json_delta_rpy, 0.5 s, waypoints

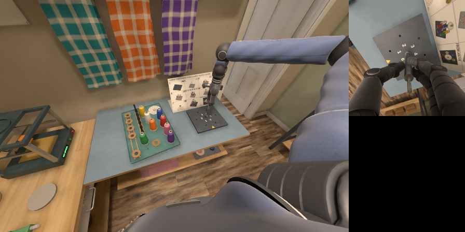R 686 -500 187, 0 0 -100, 88 -47 0, 6, tips 0 -16 176, 15 11 177, -15 14 178. Base. Camera 131 -34 764, 65 -21 -73, -31 -95 0

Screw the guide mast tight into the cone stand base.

{"arm": {"position": {"x": 0.5, "y": -2.8, "z": 0.4}, "rotation": {"roll": 0.2, "pitch": 0.0, "yaw": 51.4}, "grip": 0.11, "thumb": {"thumb_x": 0.0, "thumb_y": -4.9, "thumb_z": 0.1}, "index": {"index_x": 0.0, "index_y": 6.9, "index_z": 0.0}, "middle": {"middle_x": 0.0, "middle_y": 4.7, "middle_z": 0.1}}, "base": {"forward": 0.1, "left": -0.1, "turn_left": 0.0}}
